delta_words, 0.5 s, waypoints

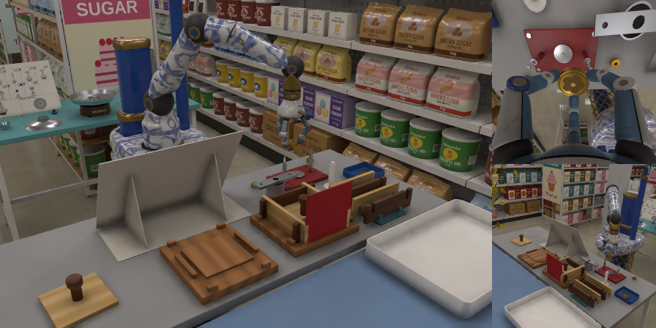R 146 547 1424, 0 100 1, -100 0 -4, 46, tips 0 -32 146, 26 15 146, -27 16 146. Base. Camera 700, 0 41 91, 100 1 0

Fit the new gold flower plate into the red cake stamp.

R right 31 down 48 away 10 ccw 1 tipright 1 close 15t500508498i489495496m512494496 B500500500
